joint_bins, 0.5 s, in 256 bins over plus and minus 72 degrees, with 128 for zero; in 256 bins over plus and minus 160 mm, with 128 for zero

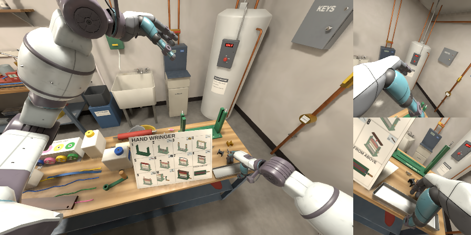R joints 10 60 -26 126 35 -53 27, 489 -274 43, 0 2 -100, 93 37 1, 73, tips 21 11 154, 34 105 155, 9 105 155. L joints 69 48 -23 128 65 -75 83, 615 108 621, 19 -78 -59, -98 -13 -15, 119, tips 21 14 152, 30 -130 154, 6 -130 154. Torso joints 544. Base. Camera 141 13 727, 71 12 -69, 16 -99 0

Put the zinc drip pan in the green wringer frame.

127 126 127 125 126 130 127 141 128 133 128 128 125 128 128 124 128 128 128 128 128 128 128 128 255 128 128 128 128 128 128 128 128 128 128 128 128 128
